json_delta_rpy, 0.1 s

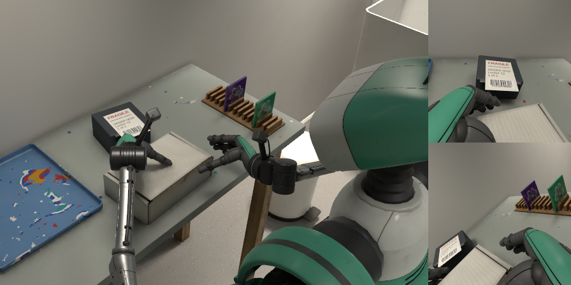R 490 -108 945, 78 46 -42, 51 -86 0, 96, tips 16 -12 123, 21 104 125, 4 106 125, -12 107 122, -28 104 102. L 598 -19 929, -5 -71 -71, -100 -1 8, 92, tips 18 7 125, 21 -99 126, 4 -102 126, -13 -104 122, -28 -103 103. Base. Camera -78 606 1732, 47 -61 -63, -74 -66 8

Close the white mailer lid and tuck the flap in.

{"left": {"position": {"x": 0.0, "y": -0.4, "z": -0.9}, "rotation": {"roll": 0.1, "pitch": -1.4, "yaw": 0.0}, "grip": 1.00, "thumb": {"thumb_x": -0.3, "thumb_y": 2.1, "thumb_z": -0.5}, "index": {"index_x": 0.5, "index_y": -1.3, "index_z": -0.6}}}
